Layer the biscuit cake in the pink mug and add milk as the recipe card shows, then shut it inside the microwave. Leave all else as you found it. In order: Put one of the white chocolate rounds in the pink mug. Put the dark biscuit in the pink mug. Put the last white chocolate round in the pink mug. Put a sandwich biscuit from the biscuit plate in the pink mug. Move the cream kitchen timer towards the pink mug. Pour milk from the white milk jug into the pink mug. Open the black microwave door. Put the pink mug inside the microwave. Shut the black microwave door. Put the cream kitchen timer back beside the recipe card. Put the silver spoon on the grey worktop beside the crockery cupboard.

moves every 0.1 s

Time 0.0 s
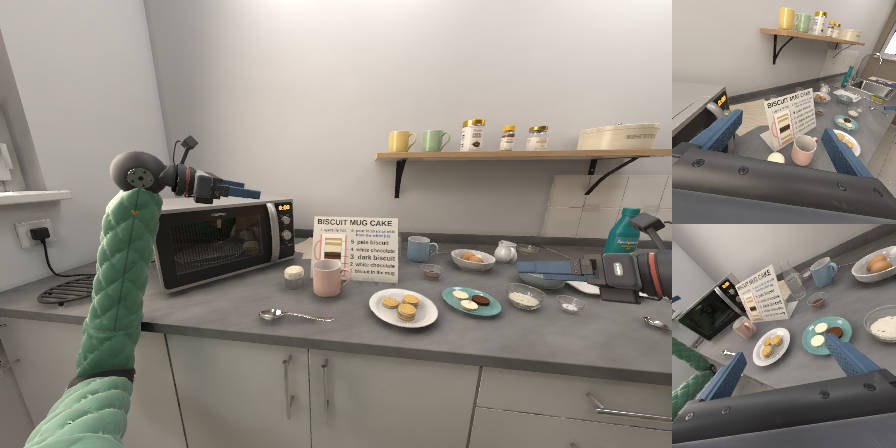C512 R598548352449533579585532541110e664627240 L445511399575520563562512422110e366618352 E532513

R500499498 L500498498
R500498498 L500497498
R500495499e499498502 L501495498e501498500
R500491499e498494502 L501491498e501495500
R500487498e498490501 L500487498e501491499
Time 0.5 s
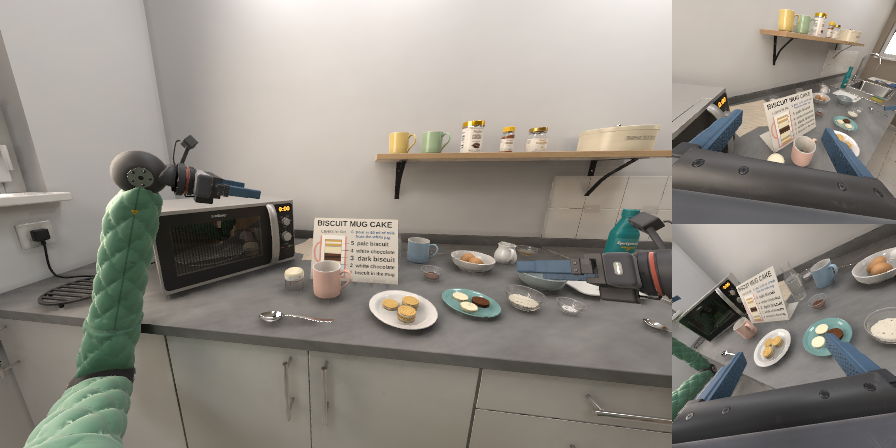C513 R598547352449533579585532541110e664628240 L445511399575520563562512422110e366619352 E532513

R500484498e498487501 L500484498e501487499
R501481498e499484501 L500481498e501484500
R501478499e499481502 L501477499e500480500
R500475499e499478503 L501474499e499477500
R500471498e499475504 L500471498e498473500
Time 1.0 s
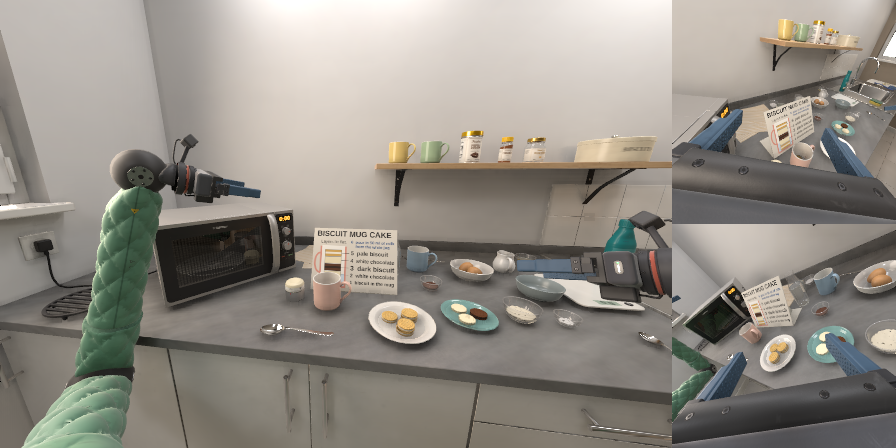C512 R598547352449533579585532541110e664627241 L445510399575521563562512422110e366617352 E532513

R500472498e500476503 L500471497e499475501
R500474498e499478502 L500474498e500477500
R500477499e498480502 L500476498e501480500
R501476499e498479502 L500476499e501479500
R501477498e499480501 L501477498e501480500
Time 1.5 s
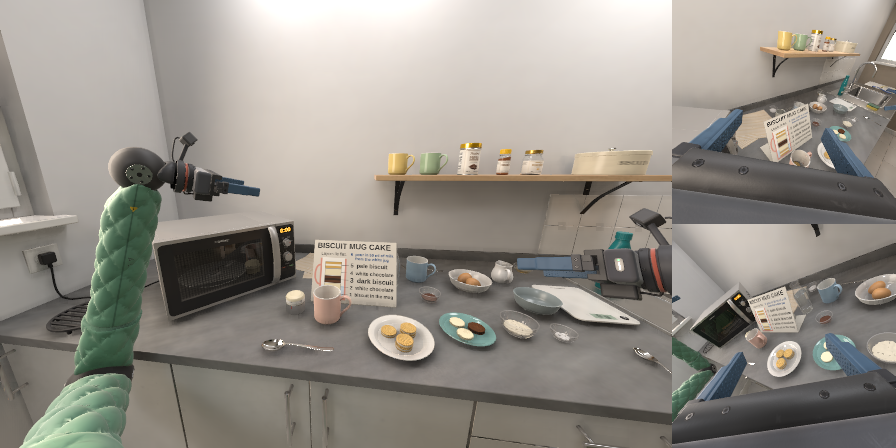C512 R598546352449533579585532541110e665627241 L445510399575521563562512422110e366617353 E532513

R501478498e499480501 L501477498e501481499
R500477498e498480501 L500476498e500480499
R500477498e498479502 L500476498e501480499
R500475498e499478502 L500475498e501478500
R500475498e499478502 L501475498e500478500
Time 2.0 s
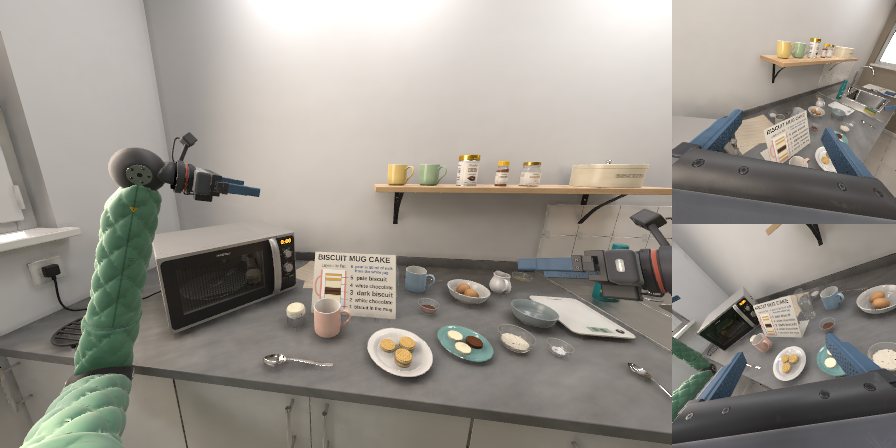C512 R598546352449533579585532541110e665627241 L445510399575520563562512422110e366618352 E532513

R500476498e499479502 L501476498e500479500
R500477499e498480502 L500477498e501480500
R501477499e498480502 L500476498e501480500
R501476498e498479502 L500475498e501478500
R500478498e498480501 L500477498e501481499
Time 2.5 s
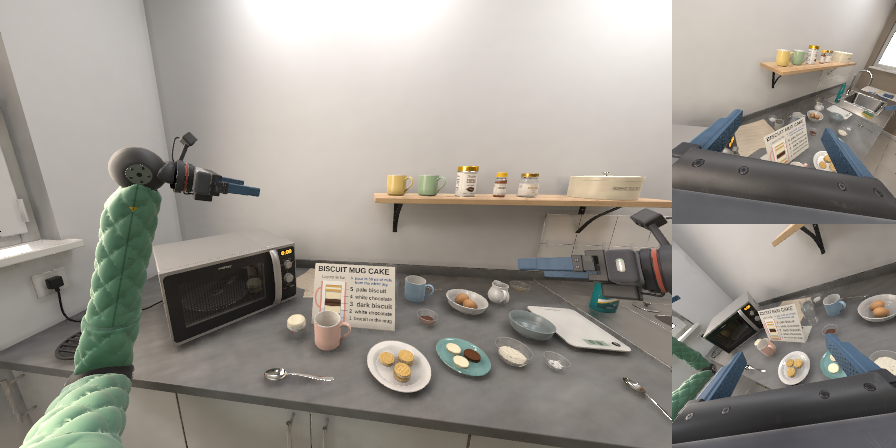C512 R598546352449533579585532541110e665627241 L445510399575520563562512422110e366617352 E532513

R500477498e499479502 L501476498e501480499
R500475498e499478503 L501475498e500478500
R501476498e499479502 L500476498e500479500
R501476498e499479503 L500476498e500479500
R500477498e498480502 L500477498e501480500
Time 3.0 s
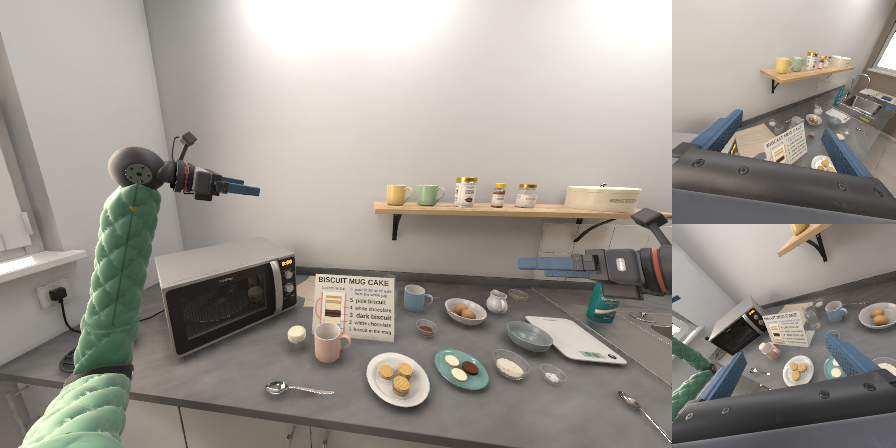C512 R598546352449533579585532541110e665627241 L445509399575521563562512422110e365617352 E532513

R500477498e498480502 L501477497e501480500
R500477498e498480502 L500476498e501480500
R501476498e498479502 L500476498e500479500
R501477498e498480502 L500477498e501480499
R500477498e498479502 L501477497e501480500
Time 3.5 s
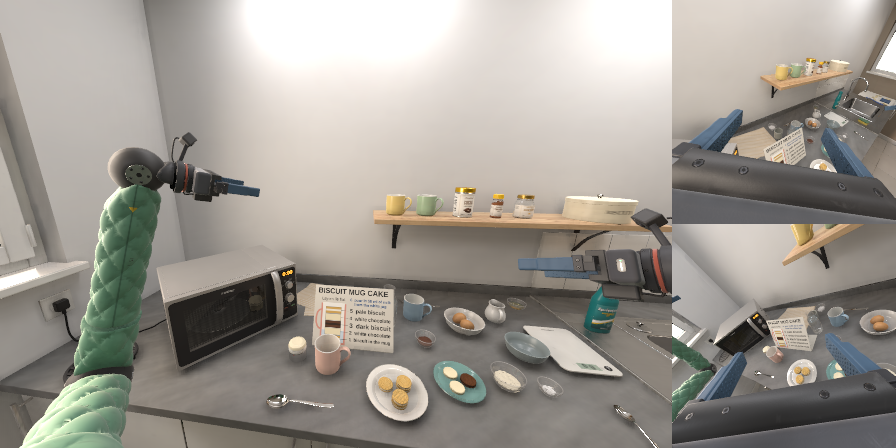C512 R598546352449533579585532541110e665627240 L445510399575520563562512422110e365618352 E532513

R500476498e499478502 L501475498e500478500
R500477498e499480502 L501476498e500479500
R501478498e498481502 L500477498e501480500
R501477498e498480503 L500477498e501480500
R500477498e498480503 L500477498e500480500
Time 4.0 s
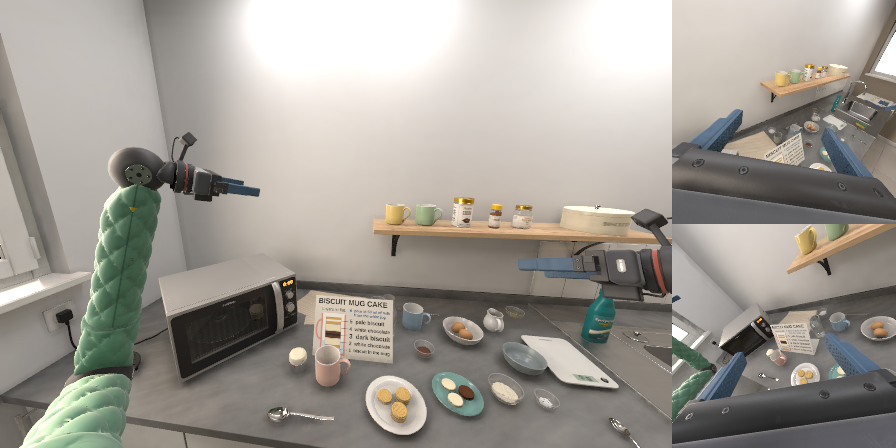C512 R598546352449533579585532541110e665627240 L445509399575521563562512422110e365618352 E532513

R500477498e498480503 L501477497e500480500
R500480498e498482501 L500480497e502483499
R501482498e497483499 L500482498e504486499
R501487498e497488499 L501486498e504490499
R501490498e498492501 L501490498e502493500
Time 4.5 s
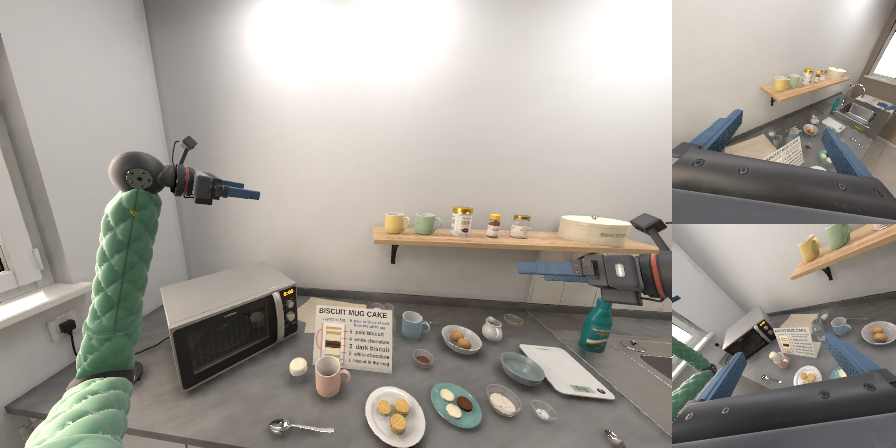C512 R598548352449533579585532541110e664628239 L445512398575520563562512422110e366619352 E532513

L501494498
hold
L500497498
R500497498
hold
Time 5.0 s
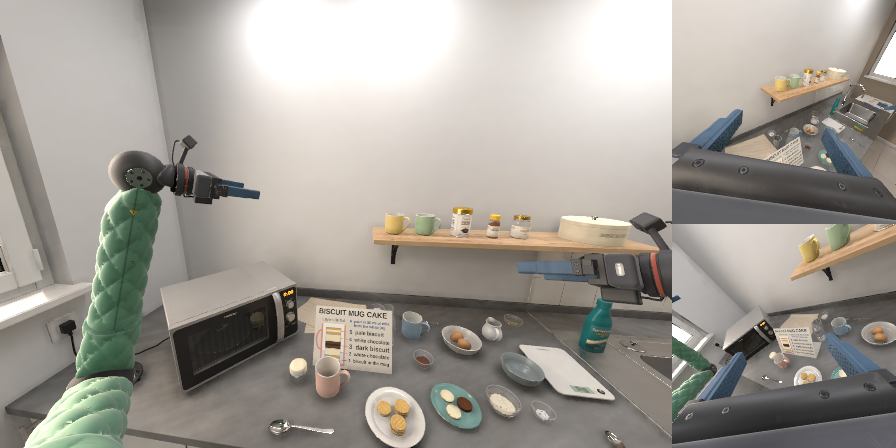C513 R598548352449533579585532541110e664627239 L445511399575521563562512422110e366618352 E532513

hold
E492506
E468525
E435550
E406572
E392582
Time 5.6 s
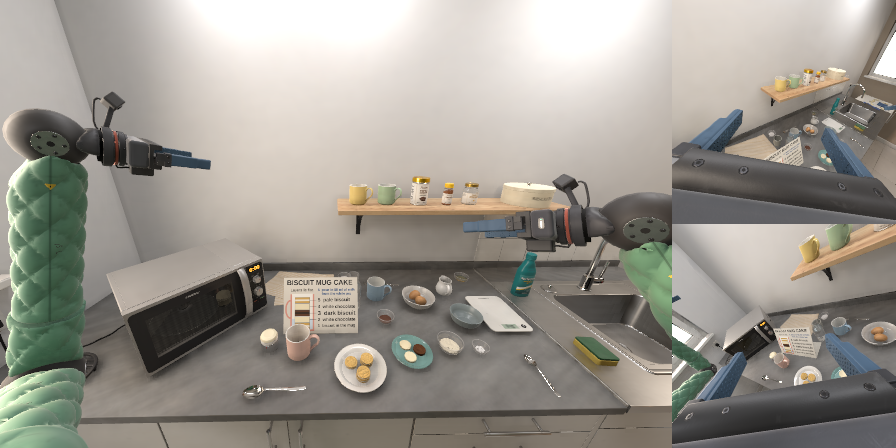C521 R571544369434533568575532557110e658623273 L411507384561520577576512436110e344614322 E520522

E400577
E426556
hold
hold
hold
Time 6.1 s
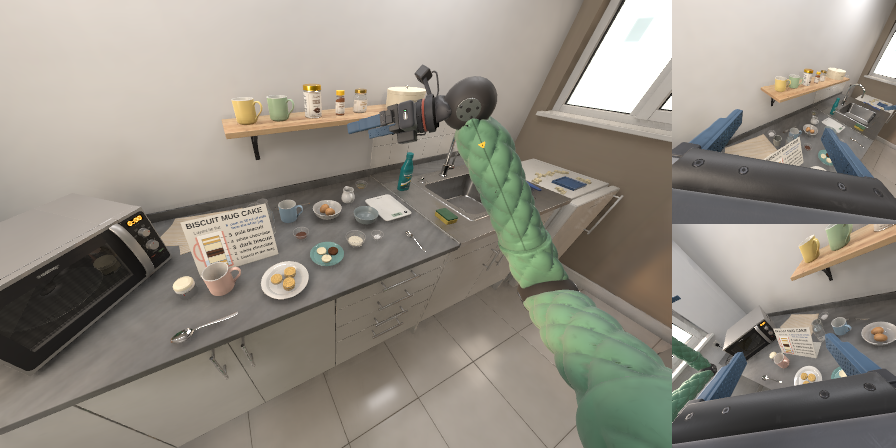C538 R514537387414533539549532581110e631617329 L360501343529520593594512468110e319608262 E499538

hold
hold
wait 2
Re506494499
Re520482496
Re530473494
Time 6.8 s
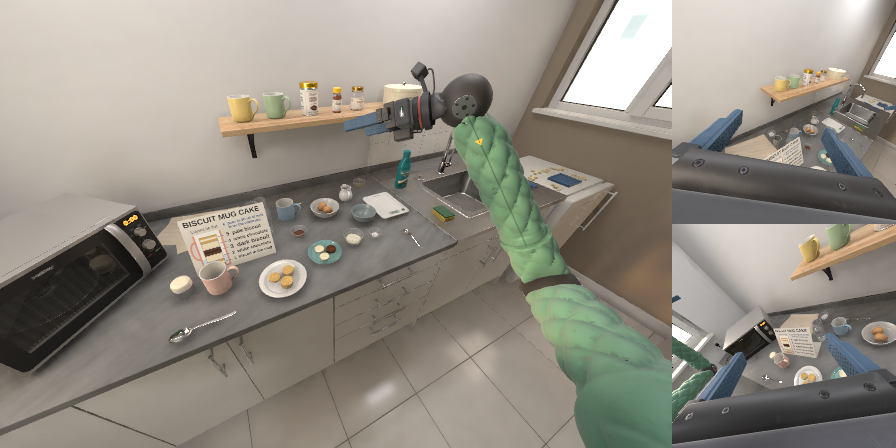C538 R513537387414533539549532581110e634613328 L359501342528520594594512469110e319608260 E499538

Re529470494
Re528470493
Re527468493
Re525468493
Re523468493
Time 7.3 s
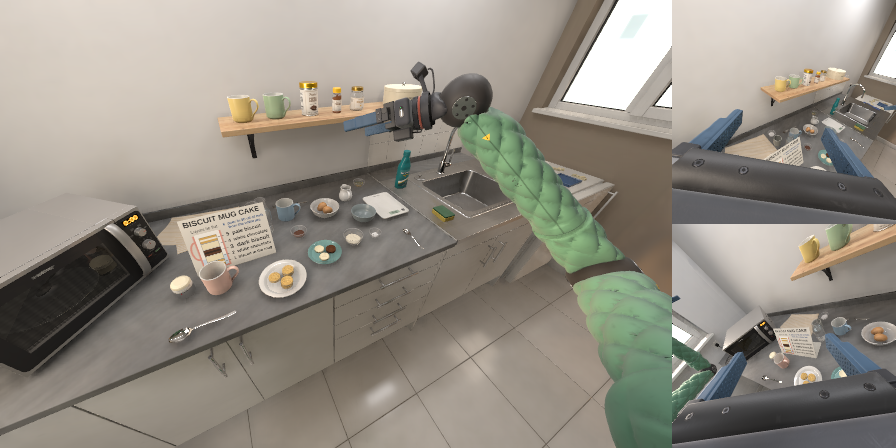C538 R513537387414533539549532581110e650597324 L359501342528520594594512469110e319608261 E499538

Re520469493
Re517471494
Re514474495
hold
hold
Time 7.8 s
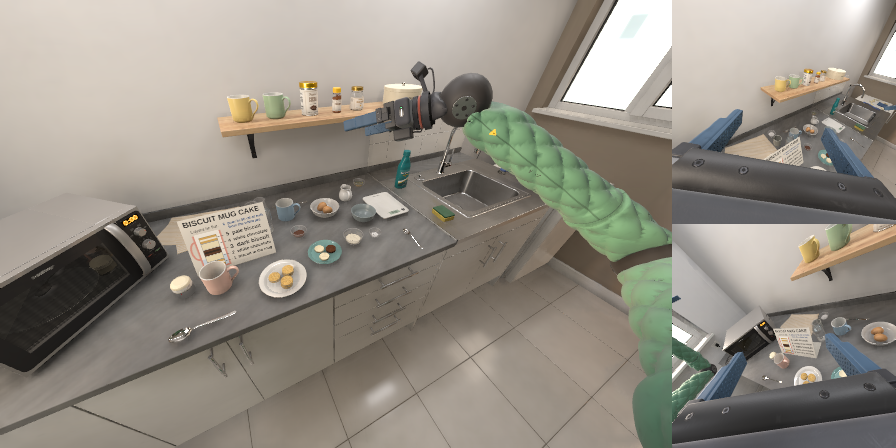C538 R513537387414533539549532581110e659582320 L359501343528520594594512469110e319608261 E499538

hold
hold
hold
hold
B500498504
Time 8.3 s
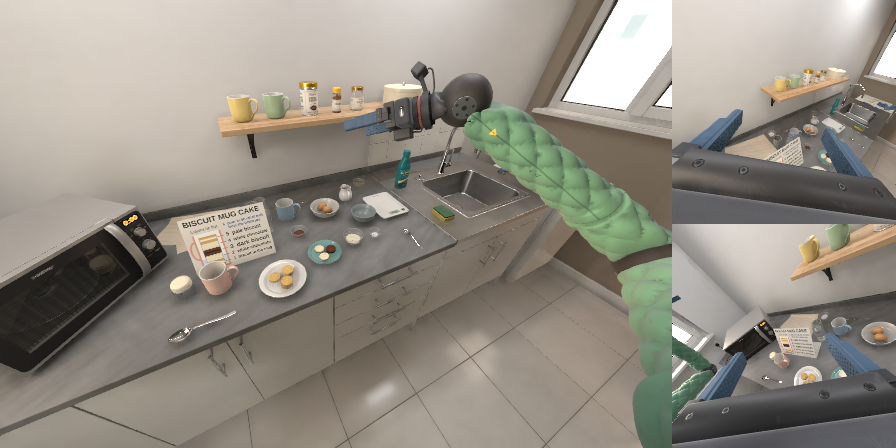C538 R513537387414533539549532581110e659582320 L359501343528520594594512469110e319608261 E499538

B499494513
B499488524
B499483534
B499478545
B499474553
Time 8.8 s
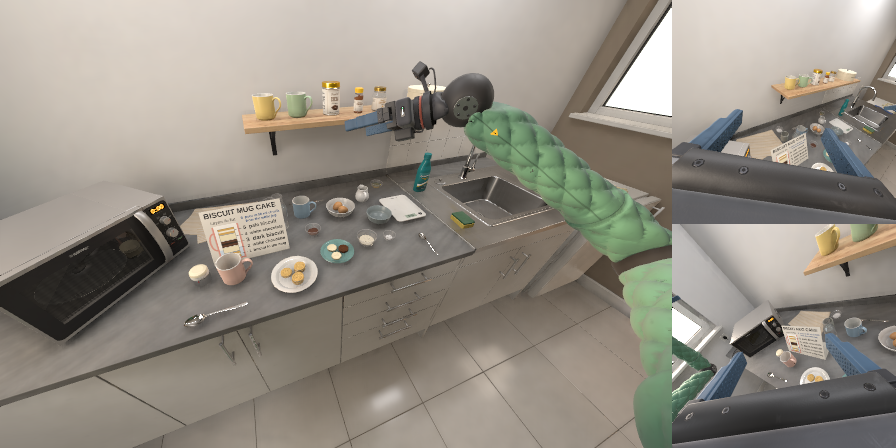C538 R513537387414533539549532581110e660582320 L359501342528520594594512469110e319608260 E499538

B499469564
B499466569
B499463575
B499461579
B499460583
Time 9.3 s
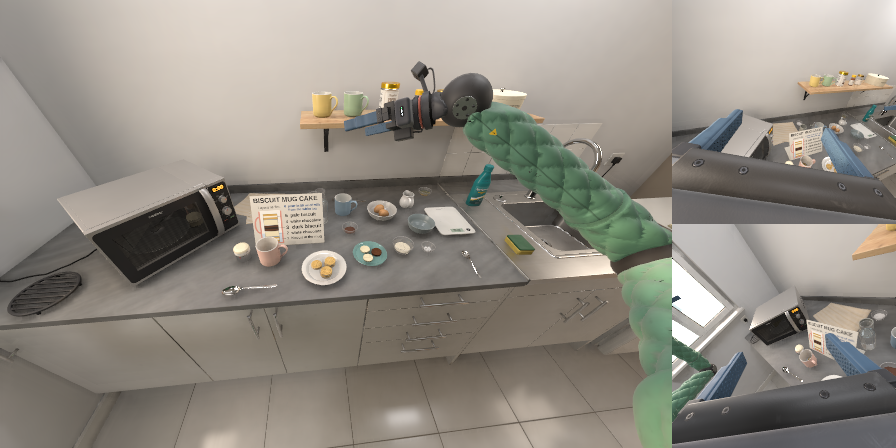C538 R513537387414533539549532581110e660582316 L359501343528520594594512469110e319608266 E499538

B499459584
B499459585
B499461579
B499462577
B499465571
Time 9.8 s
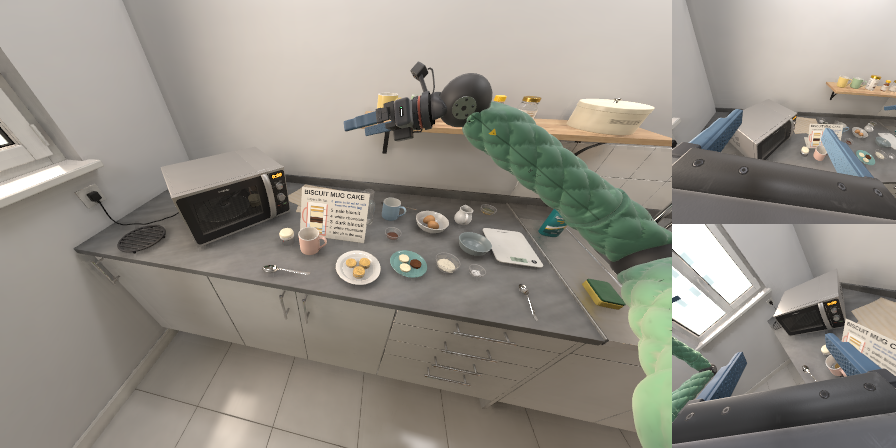C538 R513537388414533539549532581110e660582317 L359501343528520594594512469110e318608266 E499538

B499469565
B499472558
B499477548
R501499498 B499481539
B499487527
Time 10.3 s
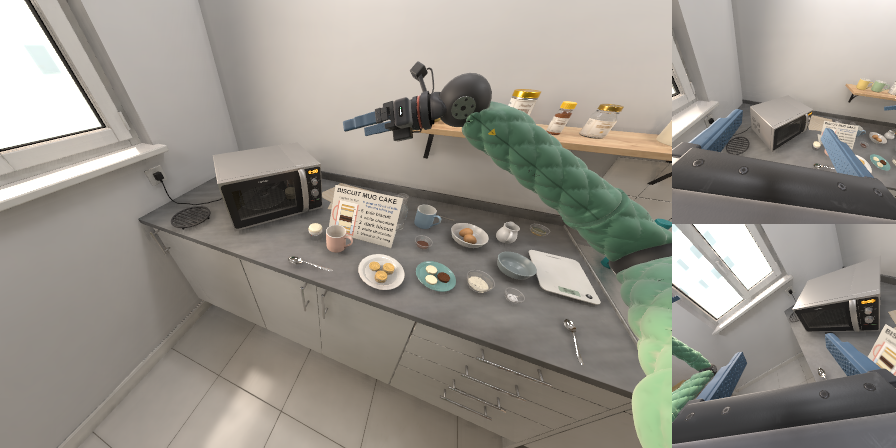C538 R513537387414533539549532581110e659582319 L358501343528520594594512469110e319608263 E499538

B499492516
hold
hold
hold
hold
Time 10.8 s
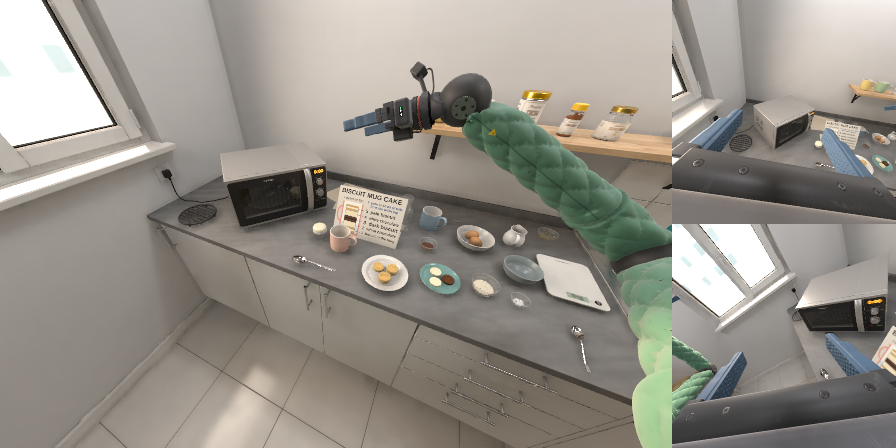C538 R513537387414533539549532581110e659582320 L358501343528520594594512469110e319608261 E499538

hold
hold
R506505499499502494494
R509512500497504488489
R511516501497505484500
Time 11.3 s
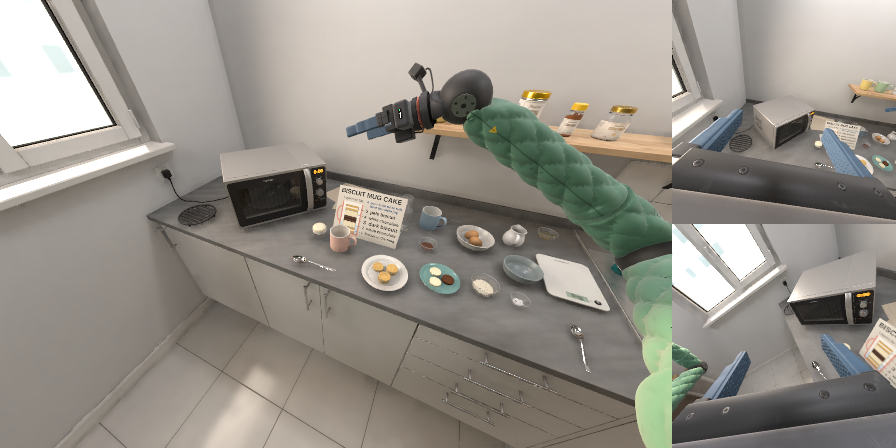C538 R515541388420543541555529578099e659579320 L359501343528520594594512469110e319608261 E499538

R513518501496505483500
R514519501496506483497
R515520501496506483494
R516520501496506483500
R517521501496506482497
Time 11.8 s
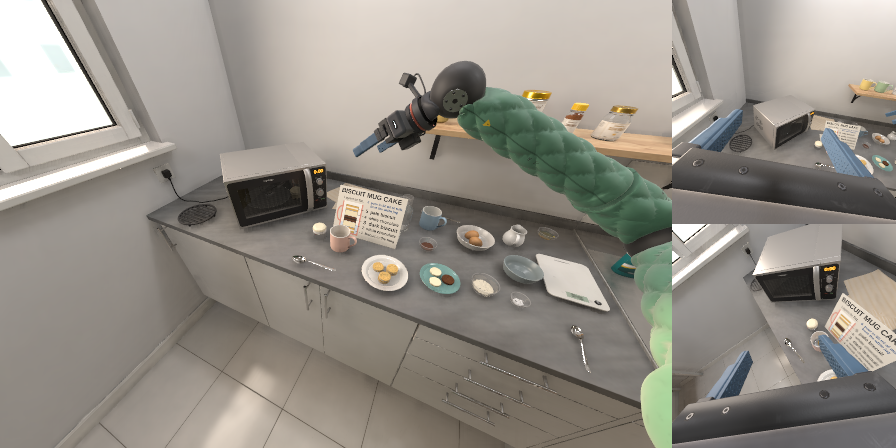C538 R522552389441568544570515570090e660571322 L359501343528520594594512469110e319608261 E499538

R517522500496507482500
R518522500496507483496
R520524500496507484500
R522527500496508483496
R524531500496509483500
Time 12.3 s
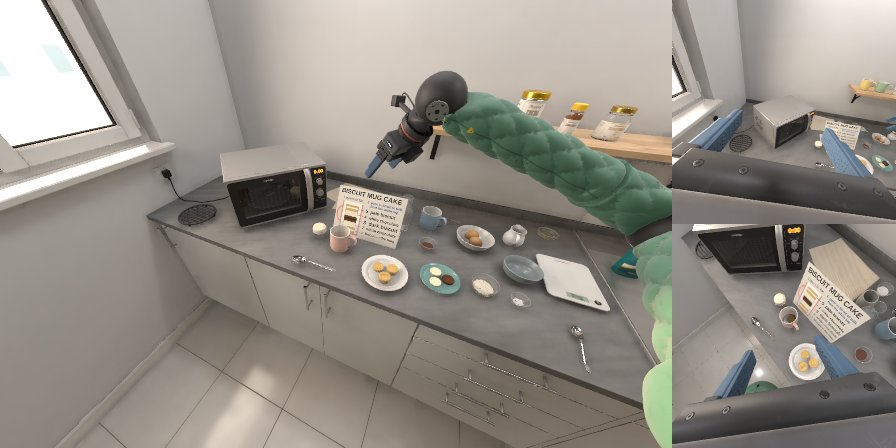C538 R532565390470585544580497560082e658565325 L359501343528520594594512469110e319608261 E499538

R527534500497509484495e498498502
R531540500497510486500e504502496
R534543500497510489494
R535546500498510493500
R535547500499510496495
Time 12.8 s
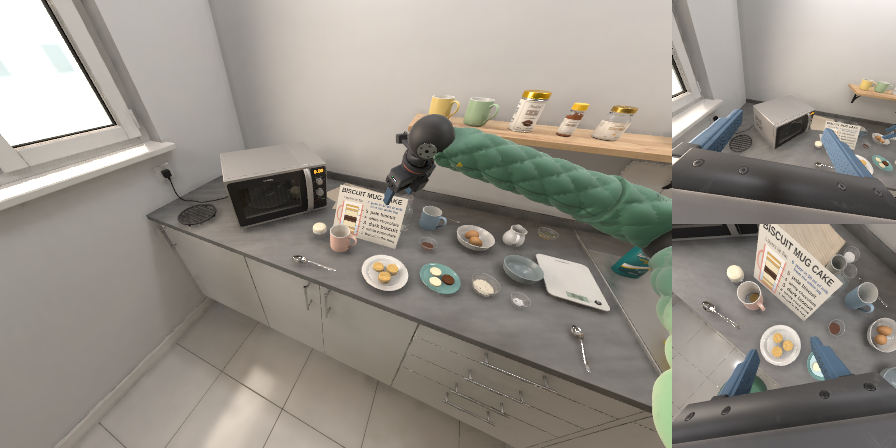C538 R548588390495590542587484546066e662567320 L359501342528520594594512469110e319608260 E499538

R533545499499509499500
R533544499500508500495
R534546499500508501500
R534544499500508502494e517513473
R534543500499508502500e517509474
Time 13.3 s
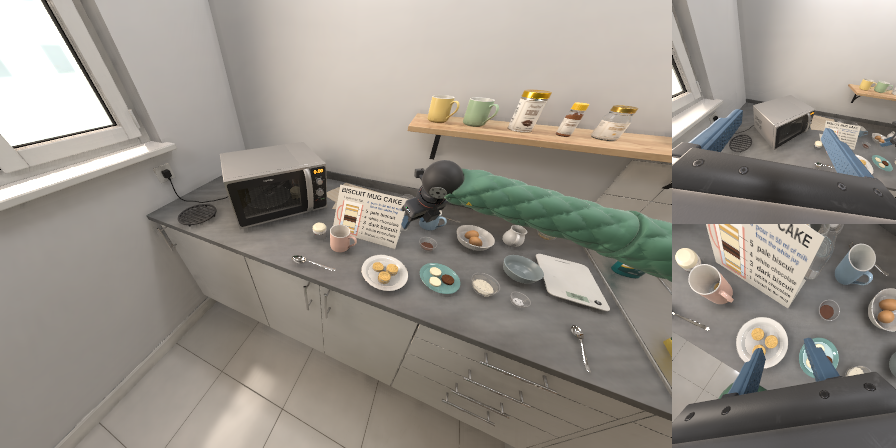C538 R563609390500591542593485533055e672575306 L359501343528520594594512469110e319608261 E499538

R535543500498508503495
R535543499497508504500
R537543499495508504500
R537543499491507504500
R538542499488507503500
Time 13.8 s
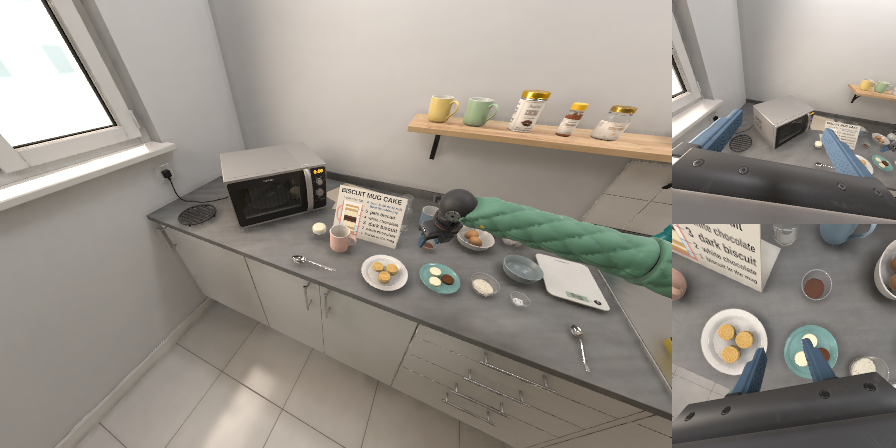C538 R582635391499595532598494520050e679579292 L358501343528520594594512469110e319608261 E499538

R536538499485507502500
R533533499484507502500 L501499499
R528530498483506501500e494504509
R522526498484505500500e492507512
R514522499488504499500e491507514
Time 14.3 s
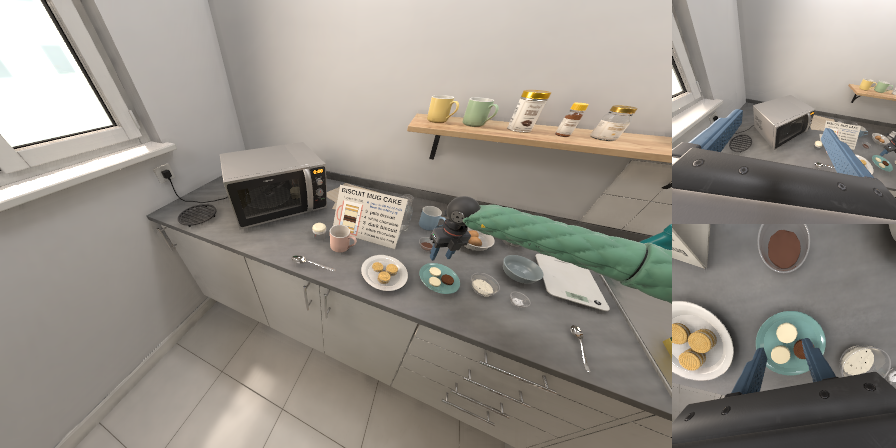C538 R597652390499600504600500510050e679582291 L358501343528521594594512469110e319608261 E499538

R506520498493502499500e492509511
R501510499
hold
hold
hold
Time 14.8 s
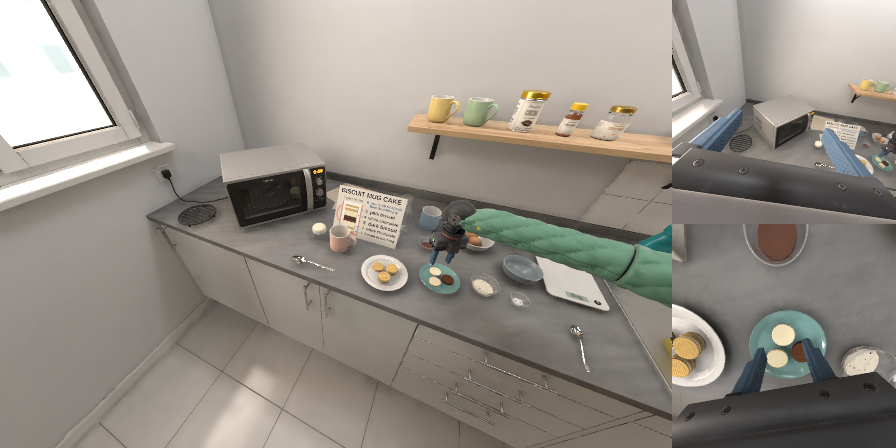C538 R597656390500600500600500509050e677584293 L358501343528520594594512469110e319608261 E499538

R501499499
R501499499
R501498499
hold
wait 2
R501511498
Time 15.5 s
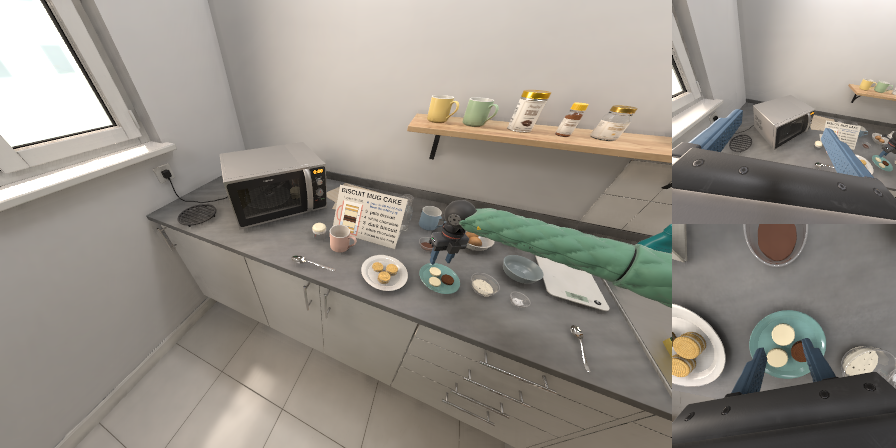C538 R598656390500600500600500509050e677584293 L358501343528520594594512469110e319608261 E499538

R500522498
R500525499
R501521499500500501500
R501518499
R500515498
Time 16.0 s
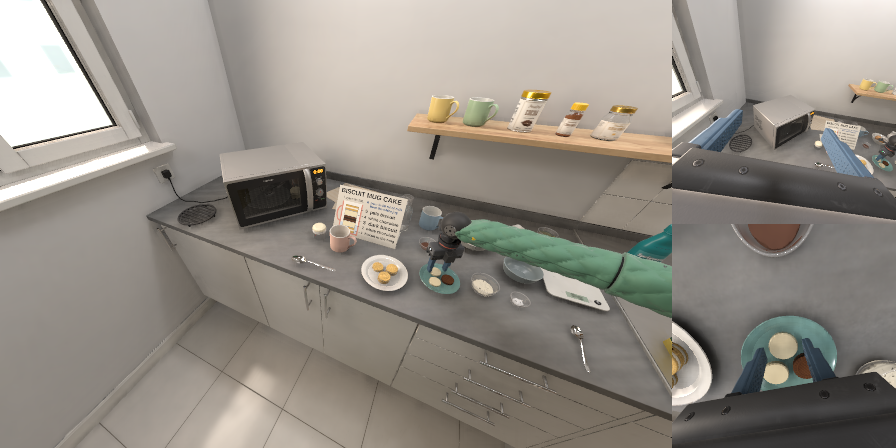C538 R597668390499600500600501509050e676588293 L358501343528521594594512469110e319608261 E499538

R500509499
hold
hold
R500499499500500500497
hold
hold
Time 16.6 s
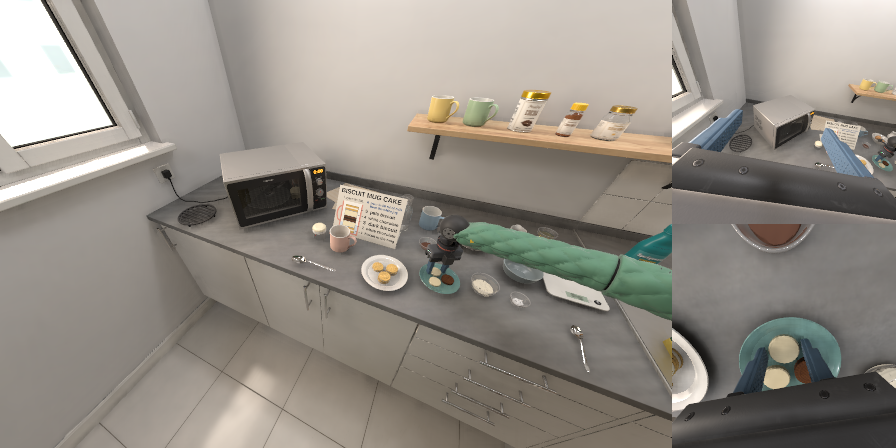C538 R597670390499600500600501509047e676589294 L358501343528520594594512469110e319608261 E499538

R501499499500500500497
hold
R501499499500500500497
hold
R501498499501500500497
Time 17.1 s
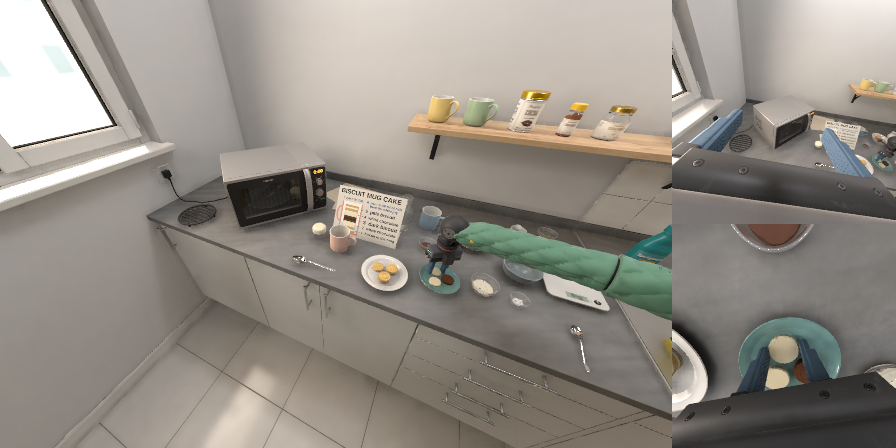C538 R597670390500600500600500509041e676589294 L358501343528520594594512469110e319608261 E499538

hold
R501499499500500500500
hold
R500499499500500500497
hold
hold
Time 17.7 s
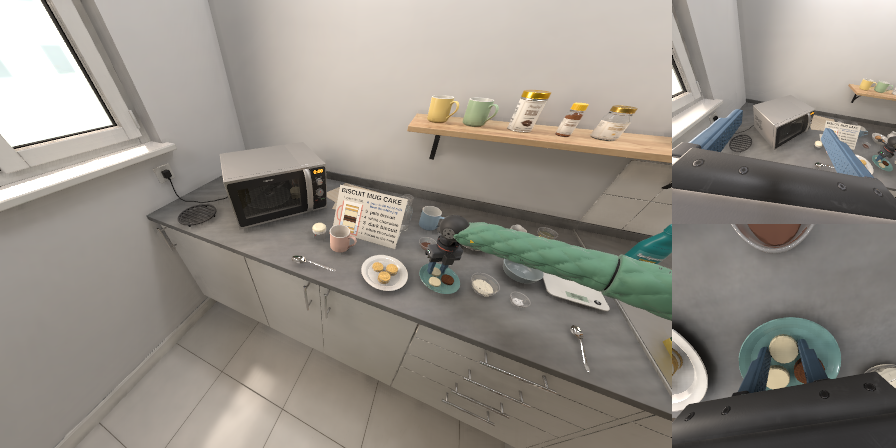C538 R597670390500600500600500509039e676589293 L358501343528520594594512469110e319608261 E499538

hold
R501485499
R501471500502500500500
R499458502507500499500
R495455503512500497500
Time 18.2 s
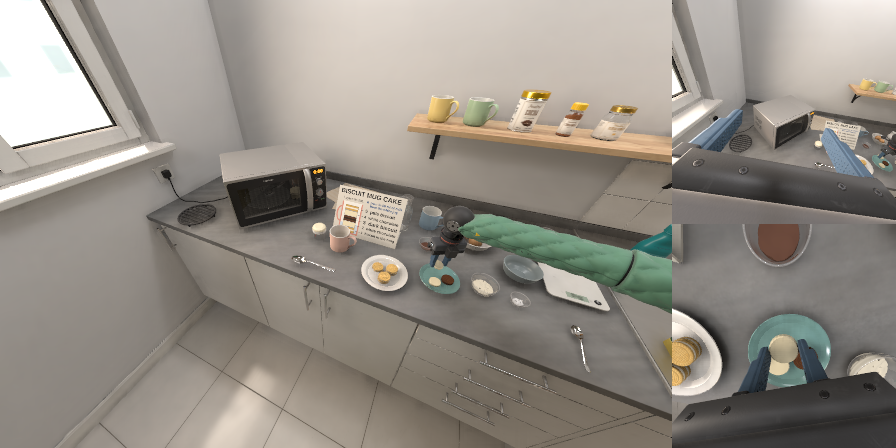C538 R597660390500600504600499509039e677585292 L358501343528521594594512469110e319608260 E499538

R486456507516500497500
R476463511518500498500e497494508
R464477515518499499500
R454486519517499500500
R447492520514499501500
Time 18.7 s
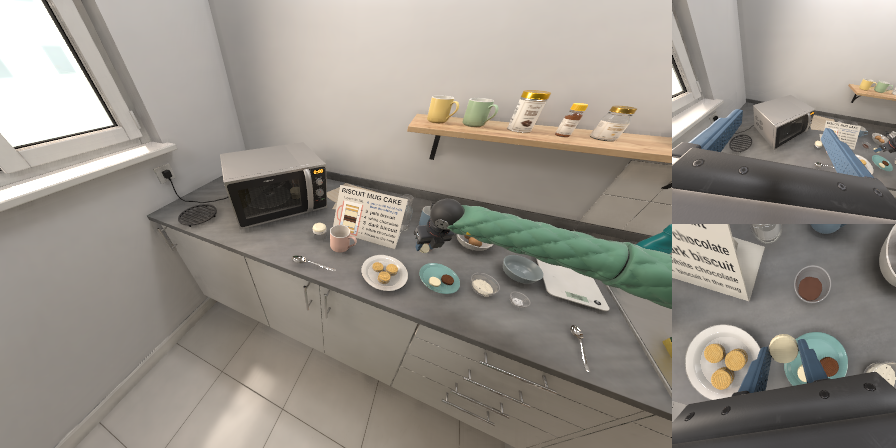C538 R580644399504593536599493508039e676584296 L358501343528521594594512469110e319609261 E499538

R447493520512499502500
R446492518509499503500e471515536
R447490517506499504500
R448488517503498504500
R448488518502498504500
